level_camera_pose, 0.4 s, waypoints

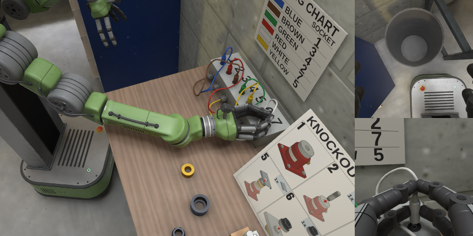R 261 670 453, 99 -5 15, 14 -2 -99, 0, tips 18 -2 147, 18 8 148, -18 13 146, -18 -11 146. L -228 769 930, 34 94 -4, -14 1 -99, 126, tips 18 74 147, 18 -74 147, -18 -74 147, -18 74 147. Camera 777, 2 83 56, 100 -2 0
R565667363599495515514498401000t500500500i500500500m500500500r500500500 L443692483534594496486501401126t500500500i500500500m500500500r500500500

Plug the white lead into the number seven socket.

R565673363599496515515498401000t500526483i500462474m500465478r500533479 L443692483534594496485501401126
